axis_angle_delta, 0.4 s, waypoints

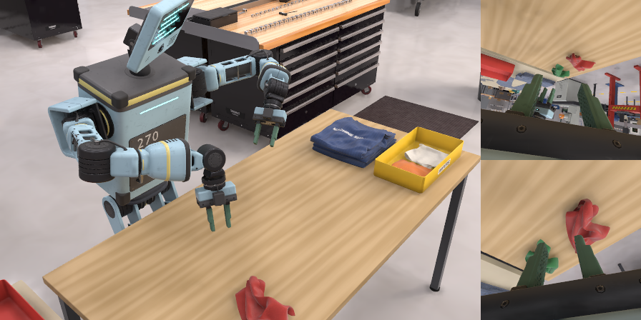R 527 -152 233, 24 -12 -96, 51 86 2, 38. L 384 232 299, 27 -69 -67, 93 36 0, 50. Base. Camera 1349 -973 1138, -57 64 -51, 75 66 -2

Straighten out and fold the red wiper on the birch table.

right position: 2.1 -0.8 -2.7; rotation: 0.10 0.18 -0.98 25.6
left position: 0.0 0.0 0.0
base: 0.0 0.0 0.0
